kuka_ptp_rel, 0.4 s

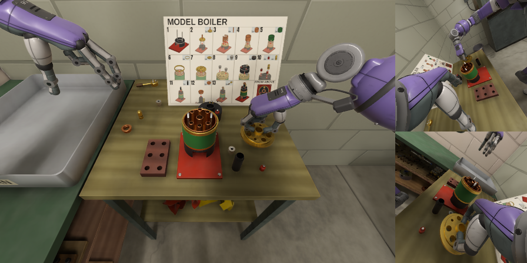R joints 100 58 -68 102 104 -68 -43, 494 -171 69, 0 -1 -100, 15 99 -1, 10, tips 18 29 107, 18 64 109, 6 44 64, -10 42 57. L joints 110 62 -50 102 112 -89 -32, 473 224 233, 0 0 -100, -26 97 0, 96, tips 15 10 124, 24 -102 126, 6 -104 126, -10 -40 66. Torso joints 354. Base. Head 0 48. Camera 187 0 412, 67 0 -74, 0 -100 0

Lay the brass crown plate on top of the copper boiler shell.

R: PTP_REL {A1 6.38, A2 0.64, A3 0.64, A4 8.17, A5 -8.20, A6 1.10, A7 26.74}
R: GRIP(0.0)
L: PTP_REL {A1 -0.22, A2 0.06, A3 -0.06, A4 0.03, A5 -0.04, A6 0.15, A7 -0.12}
L: GRIP(95.9)
SET_torso({t1 1.2})
